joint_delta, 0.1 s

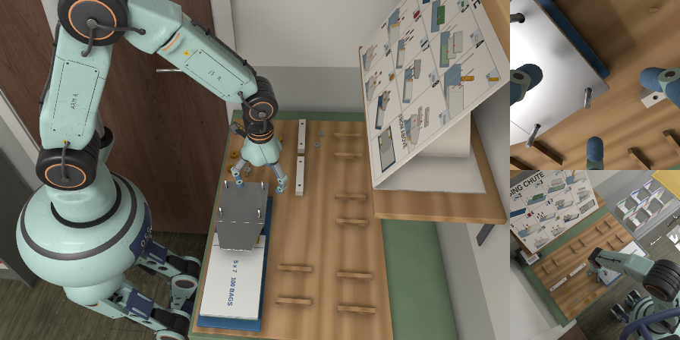R joints -14 14 120 -3 39 -5, 382 93 112, 0 0 -100, 93 37 0, 93, tips 0 -59 147, 45 26 147, -45 26 147. Torso joints 271. Base. Camera 482 -574 932, -12 64 -76, 99 11 -6

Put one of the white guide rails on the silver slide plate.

R488525469498507543481t500508500i490494496m510494495 B500500500
